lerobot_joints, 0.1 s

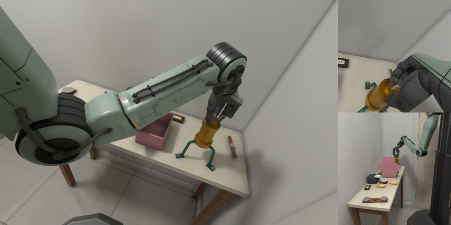R joints 77 12 104 8 -80 -12, 257 -533 222, 0 0 -100, 46 -89 1, 30, tips 18 32 148, 31 81 150, 8 81 150, -13 51 67. Torso joints 810. Base. Camera -107 -226 555, 74 -27 -62, -20 -96 18
{"j1.pos": 76.6, "j2.pos": 11.8, "j3.pos": 104.4, "j4.pos": 8.5, "j5.pos": -79.8, "j6.pos": -12.5, "grip.pos": 26, "thumb_x.pos": 18.3, "thumb_y.pos": 32.3, "thumb_z.pos": 148.0, "index_x.pos": 30.7, "index_y.pos": 80.8, "index_z.pos": 149.8, "middle_x.pos": 8.3, "middle_y.pos": 81.4, "middle_z.pos": 149.6, "ring_x.pos": -13.5, "ring_y.pos": 51.2, "ring_z.pos": 67.0, "t1.pos": 809.7, "forward.pos": 0.0, "left.pos": 0.0, "turn_left.pos": 0.0}

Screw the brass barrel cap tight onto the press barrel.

{"j1.pos": 76.6, "j2.pos": 11.9, "j3.pos": 104.5, "j4.pos": 8.3, "j5.pos": -80.2, "j6.pos": -12.4, "grip.pos": 27, "thumb_x.pos": 18.3, "thumb_y.pos": 31.3, "thumb_z.pos": 148.0, "index_x.pos": 30.7, "index_y.pos": 81.8, "index_z.pos": 149.8, "middle_x.pos": 8.3, "middle_y.pos": 82.4, "middle_z.pos": 149.6, "ring_x.pos": -13.5, "ring_y.pos": 51.2, "ring_z.pos": 67.0, "t1.pos": 809.6, "forward.pos": 0.0, "left.pos": 0.0, "turn_left.pos": 0.0}
